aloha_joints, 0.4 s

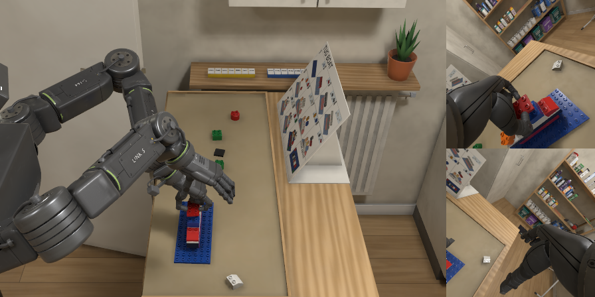R joints 131 19 -110 95 92 -71 75, 537 -10 331, 0 0 -100, 100 0 0, 81, tips 13 -10 103, 18 89 104, 3 90 105, -11 90 102, -24 88 86. L joints 103 47 -111 123 52 -68 86, 499 136 126, 0 0 -100, -100 3 0, 17, tips 14 -18 91, 14 -58 91, 5 -38 52, -9 -35 47, -18 -35 43. Torso joints 726. Base. Camera 563 -879 1172, 1 77 -64, 100 0 1
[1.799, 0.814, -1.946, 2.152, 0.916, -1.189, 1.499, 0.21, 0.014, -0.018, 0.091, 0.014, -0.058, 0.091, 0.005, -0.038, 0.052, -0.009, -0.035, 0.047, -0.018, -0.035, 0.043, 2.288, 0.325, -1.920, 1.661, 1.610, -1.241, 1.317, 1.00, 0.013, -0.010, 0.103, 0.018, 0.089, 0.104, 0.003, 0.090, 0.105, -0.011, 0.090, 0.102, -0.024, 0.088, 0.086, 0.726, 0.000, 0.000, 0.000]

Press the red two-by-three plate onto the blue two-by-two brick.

[1.767, 0.815, -1.958, 2.146, 0.875, -1.171, 1.506, 0.02, 0.015, -0.029, 0.088, 0.016, -0.047, 0.087, 0.005, -0.037, 0.053, -0.009, -0.036, 0.047, -0.018, -0.035, 0.043, 2.288, 0.325, -1.920, 1.661, 1.610, -1.241, 1.317, 1.00, 0.013, -0.010, 0.103, 0.018, 0.089, 0.104, 0.003, 0.090, 0.105, -0.011, 0.090, 0.102, -0.024, 0.088, 0.086, 0.726, 0.000, 0.000, 0.000]
